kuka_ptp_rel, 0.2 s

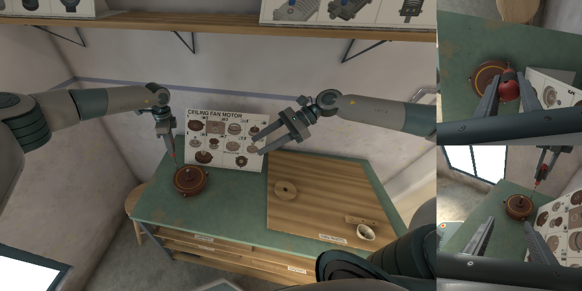R joints 86 80 -95 114 -48 51 -66, 511 -298 1150, 13 77 -62, 99 -17 0, 60. L joints 94 11 -107 72 -81 76 -41, 695 22 1051, 0 0 -100, 98 -18 0, 33. Torso joints 857. Base. Camera 135 -27 1585, 68 -21 -70, -29 -96 0

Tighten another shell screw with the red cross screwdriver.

R: PTP_REL {A1 -0.14, A2 -0.04, A3 -0.08, A4 -0.03, A5 -0.01, A6 -0.15, A7 -0.16}
L: PTP_REL {A1 0.66, A2 -0.04, A3 -1.47, A4 0.55, A5 0.77, A6 -1.23, A7 23.66}
L: GRIP(22.8)
SET_torso({t1 1.6})
